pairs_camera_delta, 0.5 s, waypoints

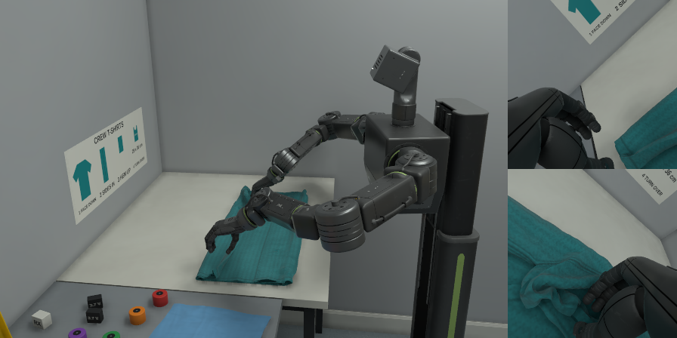R 28 129 1818, 3 94 34, -91 -12 40, 20, tips 13 23 104, 18 56 105, 3 56 105, -10 56 102, -23 58 91. L -92 221 1373, -22 90 37, 96 27 -8, 30, tips 13 -18 104, 18 -60 106, 3 -61 105, -11 -61 103, -23 -63 92. Base. Camera 775, -3 -94 -34

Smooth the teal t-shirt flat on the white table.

R: position x=+0 y=+0 z=+0 grip=-11 thumb thumb_x=+0 thumb_y=+5 thumb_z=+0 index index_x=+0 index_y=-8 index_z=+0 middle middle_x=+0 middle_y=-7 middle_z=+0 ring ring_x=+0 ring_y=-7 ring_z=+0 little little_x=+0 little_y=-7 little_z=+0 | L: position x=+0 y=+0 z=+0 rotation rx=-0.1 ry=+0.0 rz=+0.0 grip=+1 thumb thumb_x=+0 thumb_y=+0 thumb_z=+0 index index_x=+0 index_y=+0 index_z=+0 ring ring_x=+0 ring_y=+1 ring_z=+0 little little_x=+0 little_y=+0 little_z=+0 | base forward=+0 left=+0 turn_left=+0.0
